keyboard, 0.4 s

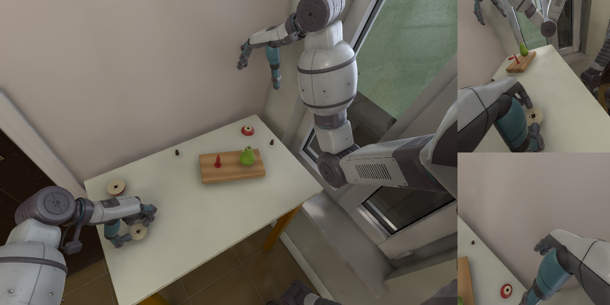R 123 445 653, 0 100 0, -72 0 69, 119, tips 21 -14 152, 30 130 154, 6 130 155. L -217 711 241, 18 97 -17, -69 0 -72, 23, tips 25 -28 133, 25 -87 135, 9 -54 82. Camera 723, 5 79 61, 100 -6 0

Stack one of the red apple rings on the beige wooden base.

L> d1 r5 x15
